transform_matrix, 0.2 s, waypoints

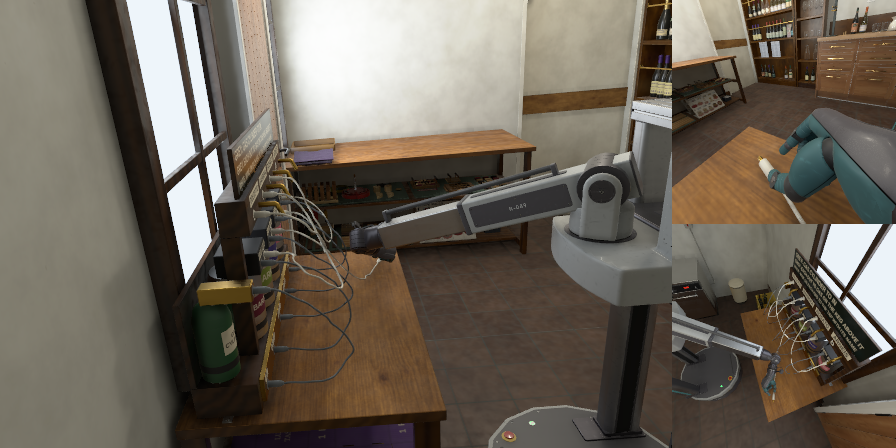R 562 -529 43, 13 -68 -72, -97 -23 4, 10, tips 15 28 122, 15 68 123, 6 37 86, -8 31 78, -18 32 71. Base. Camera 686 1162 798, 2 -94 -34, -100 1 -8
matrix: 0.192 -0.973 0.129 0.562 -0.700 -0.227 -0.677 -0.529 0.688 0.040 -0.725 0.043; gripper: 0.010; thumb: 0.015 0.028 0.122; index: 0.015 0.068 0.123; middle: 0.006 0.037 0.086; ring: -0.008 0.031 0.078; little: -0.018 0.032 0.071
base: 0.000 0.000 0.000

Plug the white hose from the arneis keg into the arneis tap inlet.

matrix: 0.191 -0.973 0.129 0.566 -0.700 -0.227 -0.677 -0.546 0.688 0.039 -0.725 0.020; thumb: 0.015 0.027 0.122; middle: 0.006 0.037 0.087
